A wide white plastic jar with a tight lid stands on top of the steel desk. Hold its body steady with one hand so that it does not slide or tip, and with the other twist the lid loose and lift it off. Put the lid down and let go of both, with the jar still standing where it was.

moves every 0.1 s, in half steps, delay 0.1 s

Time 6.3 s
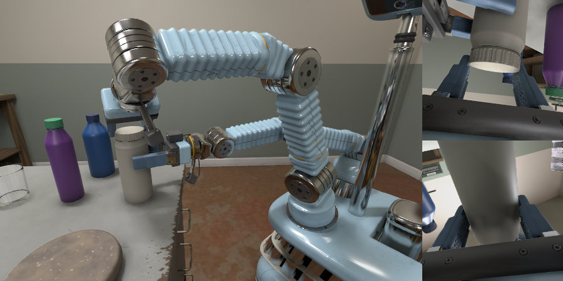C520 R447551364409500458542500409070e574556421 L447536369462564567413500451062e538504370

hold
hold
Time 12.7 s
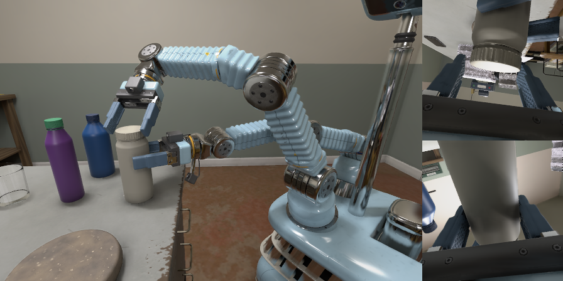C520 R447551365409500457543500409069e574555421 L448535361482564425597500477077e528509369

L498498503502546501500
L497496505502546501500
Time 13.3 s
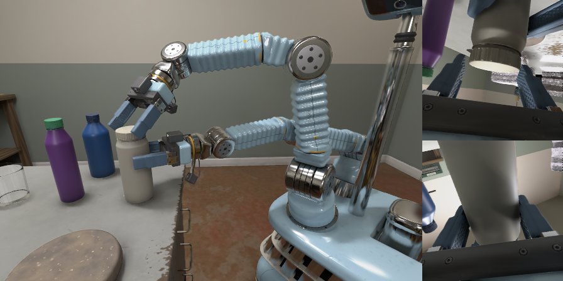C520 R448551365409500457543500409069e574555421 L446536362452564440578500438077e553496388

L498494503500546500500
L500494504501546503500
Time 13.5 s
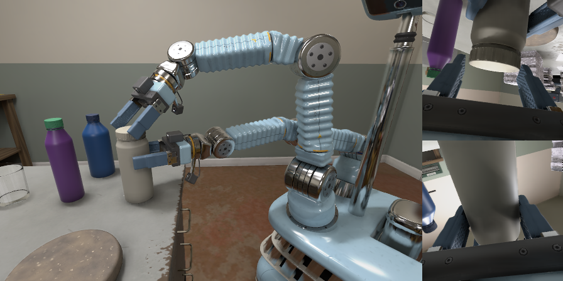C520 R448551365409500457543500409069e574555421 L446535362442564450565500424077e560495389

L500496504502546501500
L500496504500546500500
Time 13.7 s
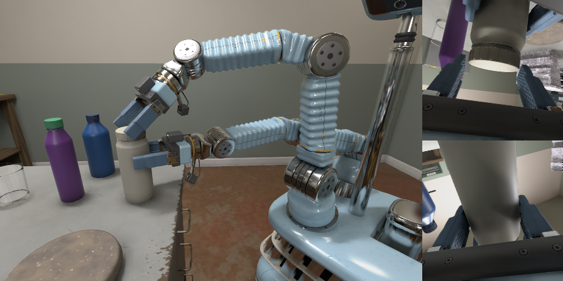C520 R448551365409500457543500409069e574555421 L446535363435564459553500415077e565495387

L500498504500544500500
L499496506499544502500
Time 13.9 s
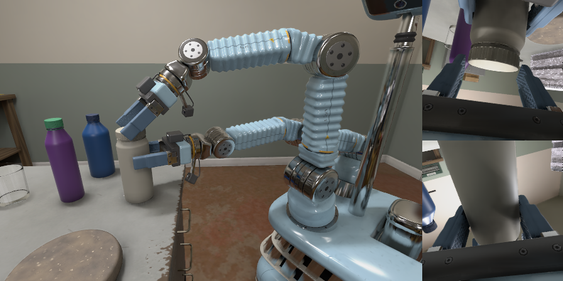C520 R448551365409500457543500409069e574555421 L445535363429564470540500408077e567495383

L502496505500544500500
L502496505500546500500
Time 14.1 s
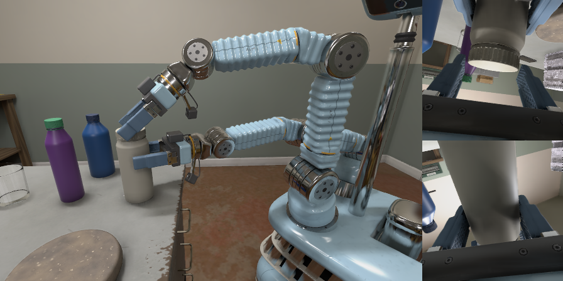C520 R448551365410500457543500410069e574555421 L445535364426564477530500405077e568495381

L502498505500546500500
L502496505500546500500
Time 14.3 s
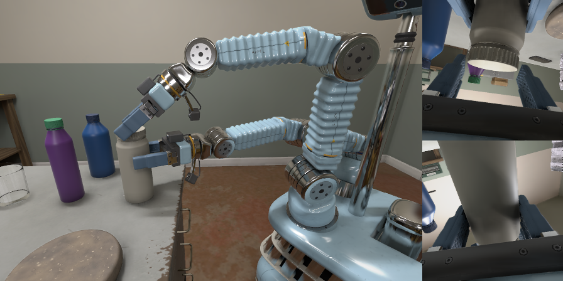C520 R448551364409500457543500409069e574555421 L445535364424564491512500401077e570496373

L502496505500546500500
L502496505500546500500
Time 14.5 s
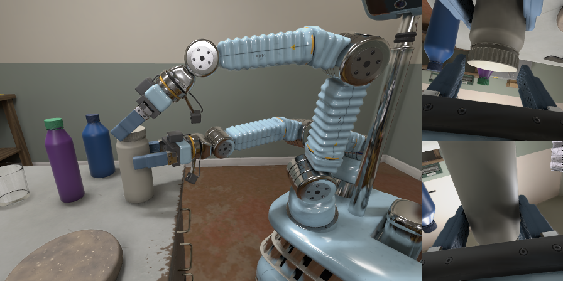C520 R448551364409500457543500409069e574555421 L445535365423564503497501400077e571498367

L502498505500546500500
L503496506499546502500
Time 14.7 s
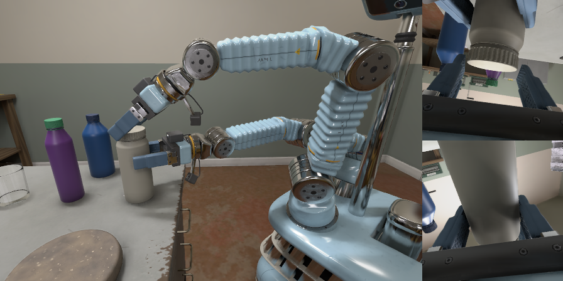C520 R448551364409500457543500409069e574555421 L445535365424564512485501401077e570498364

L506496506499546502500
L506496506499546502500
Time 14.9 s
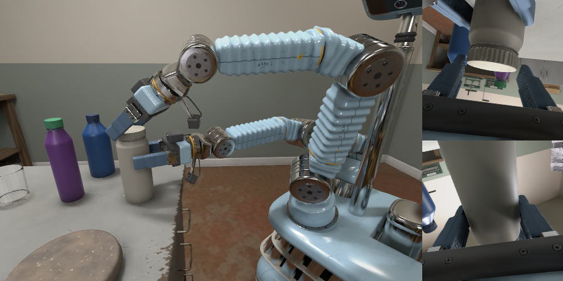C520 R448551364409500458542500409069e574555421 L445535366426564523471501404077e569500359

L504496505498546499500
L503496506500546500500
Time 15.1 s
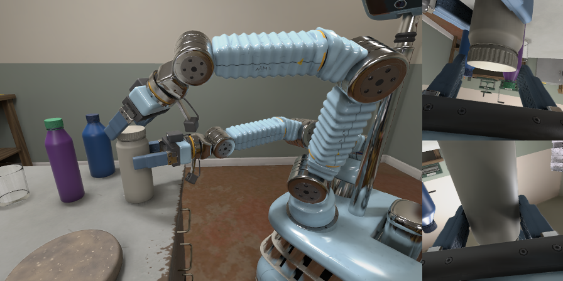C520 R448551364409500458542500409069e574555421 L445535366432564536454500411077e565503352

L505496507500546500500e454514484
L506498506500546500500
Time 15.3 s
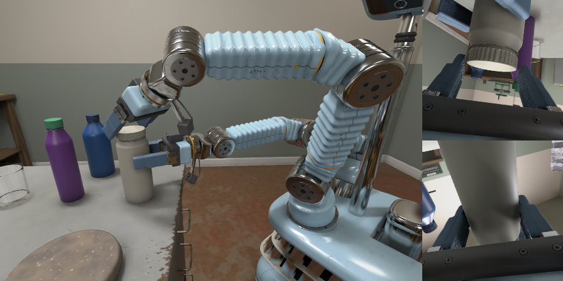C520 R448551364409500458542500409069e574555421 L446535367438564546441501419077e561505350

L507496504500546500500
L507498504500544500500
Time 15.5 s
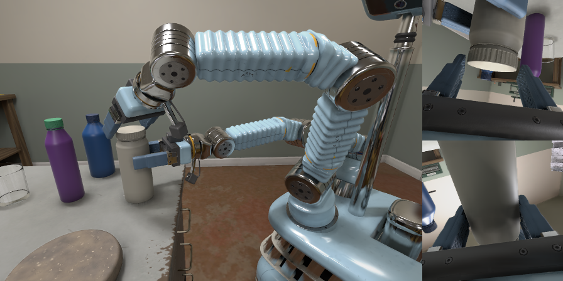C520 R448551365409500458542500409069e574555421 L446535367446564555429501429077e556506350

L507496504499538502500
L505496503499532502500
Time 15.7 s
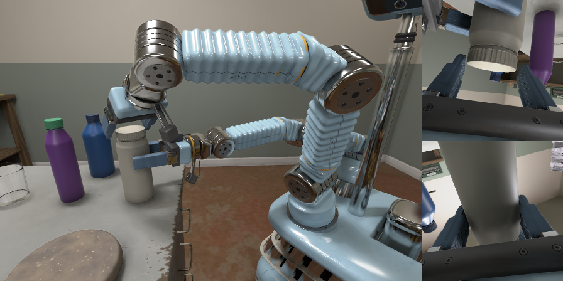C520 R448551364409500458542500409069e574555421 L446535368454564561420500439077e552507349

L503496502500520500500
L503498502
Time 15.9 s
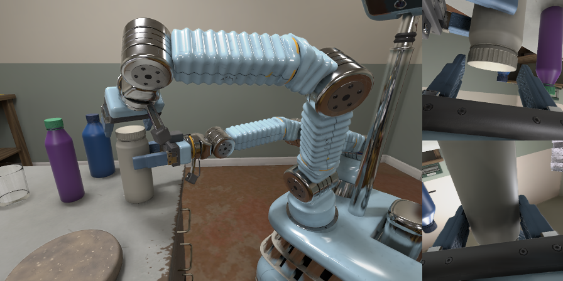C520 R448551364409500458542500409069e574555421 L447535368458564564416500445077e550508349

hold
L504496500500500500477
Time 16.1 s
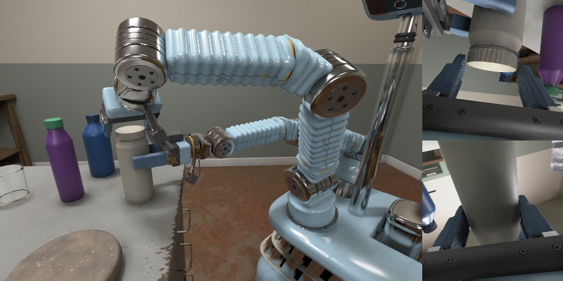C520 R448551364409500458542500409069e574555421 L447535368459564565415500447077e548508349

hold
hold
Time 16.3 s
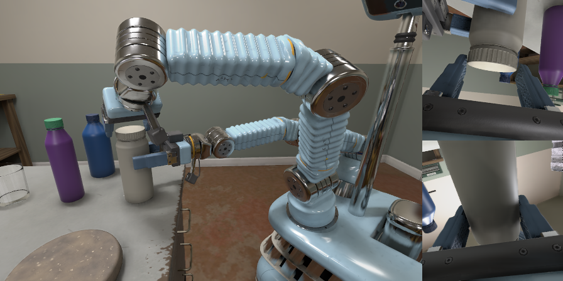C520 R448551364409500458542500409069e574555421 L447535368460564565415501447067e548508349

hold
hold
hold
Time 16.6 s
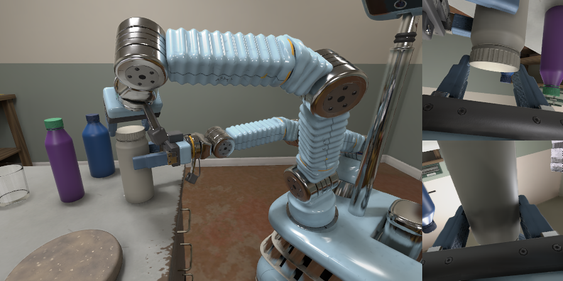C520 R448551364410500457543500410069e574555421 L447535368460564566415501447063e548508349

L499498497499488502500
L497496496499476502500
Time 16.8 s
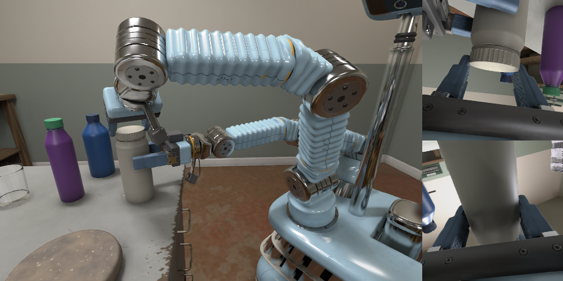C520 R448551364410500457543500410069e574555421 L447535368459564565416501446063e548508349

L497498494499464502500
L497496494499458502500
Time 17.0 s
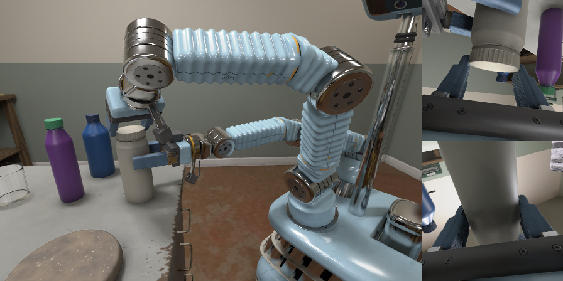C520 R448551364410500457543500410069e574555421 L447535368454564562420501440063e550507350

L497496494499454502500
L497496494499452502500
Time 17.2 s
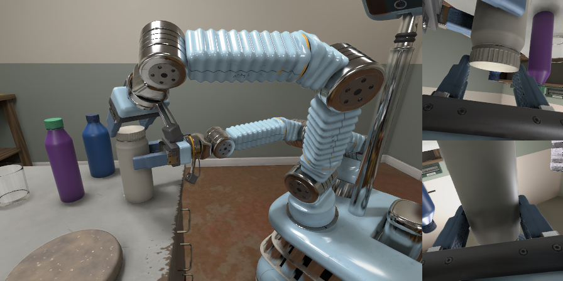C520 R448551364410500457543500410069e574555421 L446535368446564555429501430063e555506351

L498496492499454502500
L498496492500452500500
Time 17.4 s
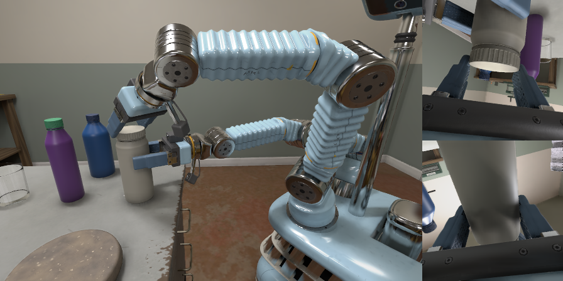C520 R448551364410499457543500410069e574555421 L446535367438564546441500420063e560504351

L498496492500454500500
L498496492499452502500
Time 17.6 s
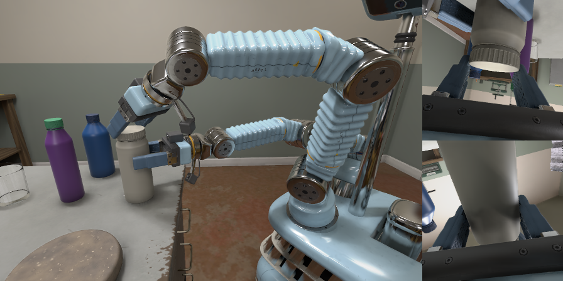C520 R448551364409500457543500409069e574555421 L445535367431564533457501410063e566502355

L499496493499454502500
L499496493499454502500
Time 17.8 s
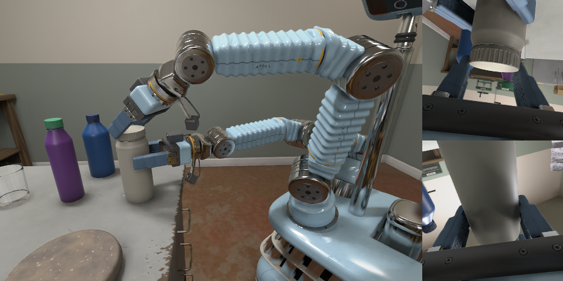C520 R448551364409499457543500409069e574555421 L445535366428564525467500406063e567501357

L499496493499454502500
L499496493499454502500
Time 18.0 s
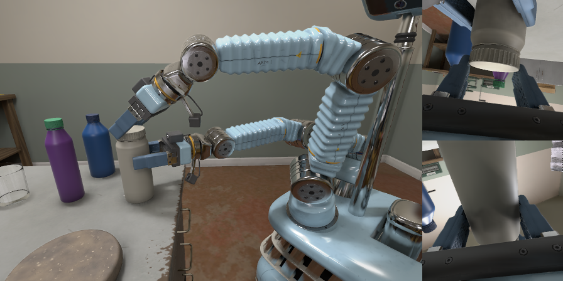C520 R448551364409499457543500409069e574555421 L445535366425564514481500402063e569499361

L499496493501454503500
L502496492502454501500
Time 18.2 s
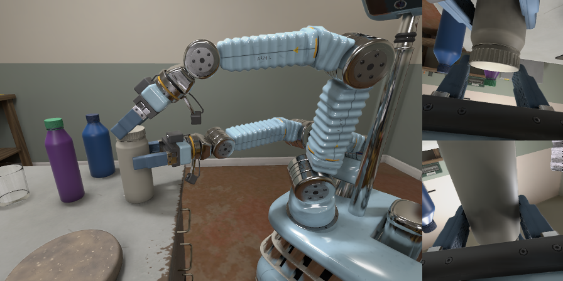C520 R448551364409499458542500409069e574555421 L445535365424564503496500400063e570498367

L502496492501454503500
L501496494499454502500
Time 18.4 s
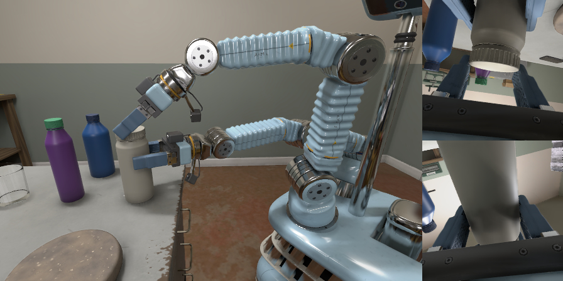C520 R448551364409499457542500409069e574556421 L445535364424564491512500401063e570496373

L501496494500454500500
L503496495502454501500
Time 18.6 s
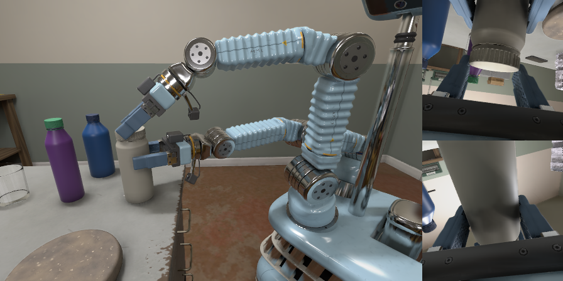C520 R448551364409499458542500409069e574555421 L445535364427564476530499405063e568495381

L504496493501456503500
L504496493501456503500
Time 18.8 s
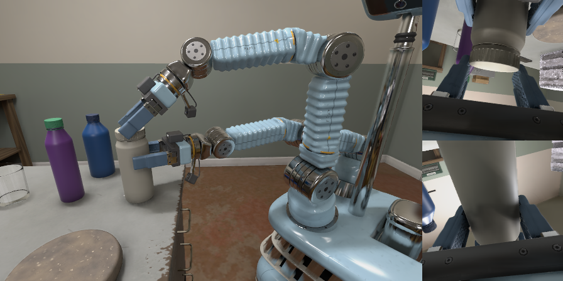C520 R448551364409500458542500409069e574555421 L445535363430564469541500409063e567495384

L504496493501456503500
L503496495501454503500
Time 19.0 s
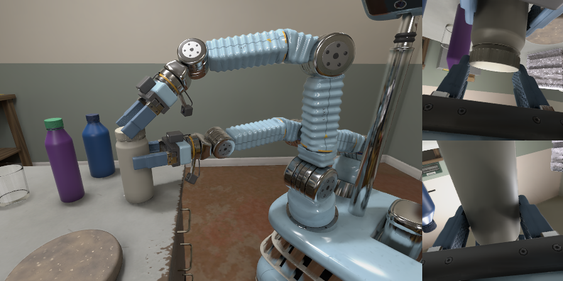C520 R448551364409499458542501409069e574555421 L446535363435564459553499415063e565495388

L505496496501454503500
L505496496501454503500
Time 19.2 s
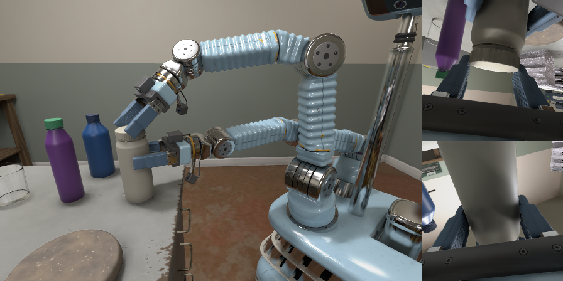C520 R448551364409500458542500409069e574555421 L446535362442564449566499425063e561495390

L505496496501454503500
L505496496501456503500
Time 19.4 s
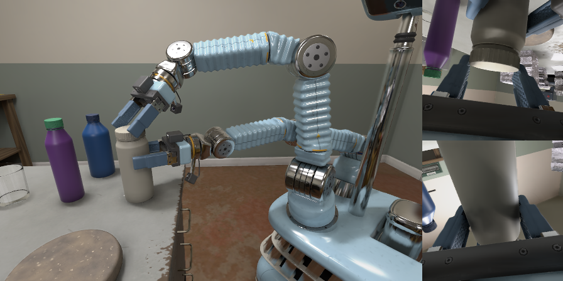C520 R447551365409500458542501409069e574555421 L446535362451564441576499435063e557496391

L505498496501456503500
L506498497501456503500e414534408
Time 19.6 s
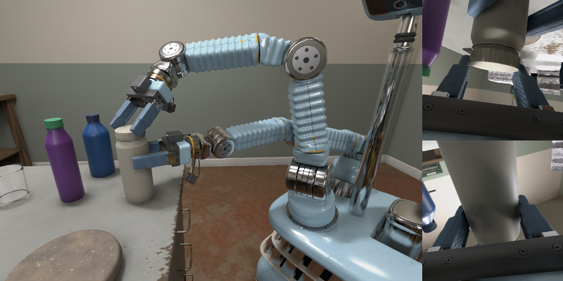C520 R447551365409500458542500409069e574555421 L447535362460564434585499447063e551497389

L507494495503456504500e390558368
L507494495503456504500e384572380
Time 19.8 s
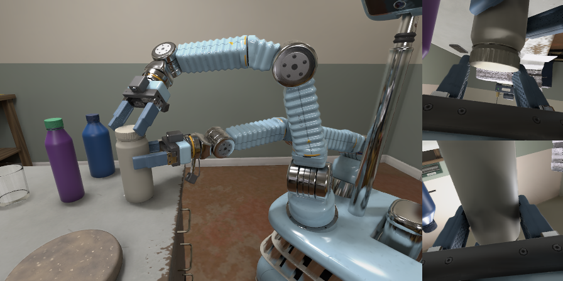C520 R448551364409500458542501409069e574555421 L448535361473564428593499463063e539502376

L505492496501460503500e402564438
L504492500497466501500e428544485
